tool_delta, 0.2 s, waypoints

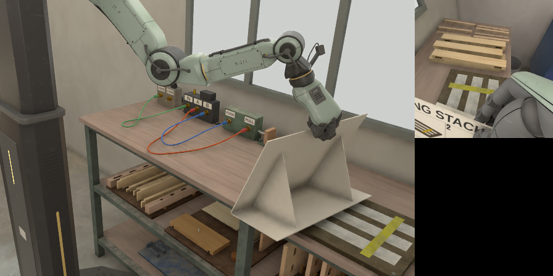R 337 413 1024, 17 86 48, 55 32 -77, 0, tips 19 46 148, 30 63 149, 8 63 148, -13 49 72. Base. Camera 694, 2 40 91, 100 -5 0

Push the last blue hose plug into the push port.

R513451474506495487500t503522491i498489495m499491495r500501496 B500500500
